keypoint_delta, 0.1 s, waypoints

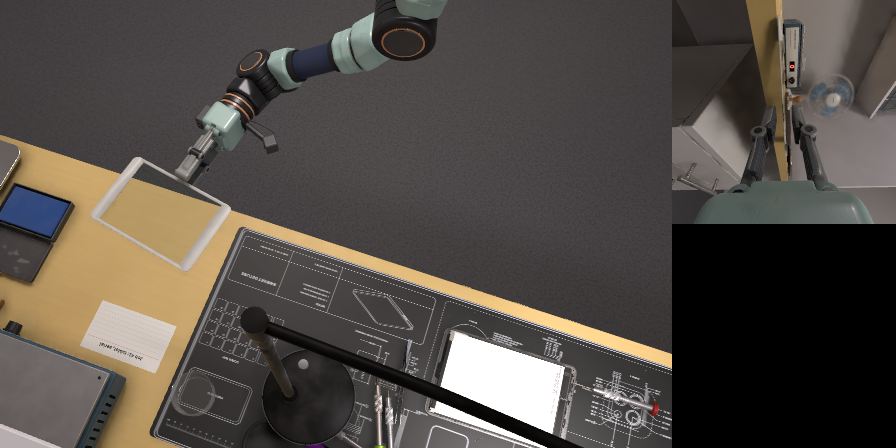R -251 963 492, -50 0 -86, 0 -100 0, 20. Base. Camera 962, 0 92 39, 100 0 0

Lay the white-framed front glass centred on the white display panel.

R496500494501500500501500500 B501500500
